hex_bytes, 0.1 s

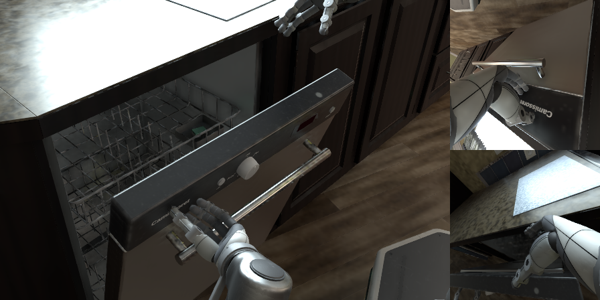R 161 403 968, -56 55 -62, -59 27 76, 104, tips 9 -10 133, 25 112 135, 7 113 135, -11 113 131. L -70 599 604, -74 -19 64, -39 -66 -64, 53, tips 13 -17 134, 25 -86 135, 7 -86 135, -11 -87 131. Camera 1357, 0 60 80, 100 0 0

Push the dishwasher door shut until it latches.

8018088018008008000008008008008008008008008008008008008007E180D9078068297FD7727FF8117FC800800800800800800800800800
